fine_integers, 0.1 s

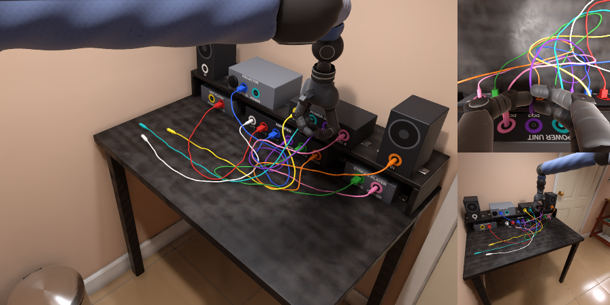R 472 -1009 157, 1 -2 -100, 84 55 0, 0, tips 0 -14 160, 15 4 160, -15 11 161. Base. Camera -411 -650 775, 80 -10 -60, -12 -99 1
47235,-100885,15725,14884,27461,-115,0,0,-1382,15961,1517,367,16007,-1517,1109,16070,0,0,0

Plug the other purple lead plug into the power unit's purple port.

47200,-100840,15265,14816,27425,-207,0,0,1018,14161,1517,-1533,14707,-1517,-891,14770,-2,2,0
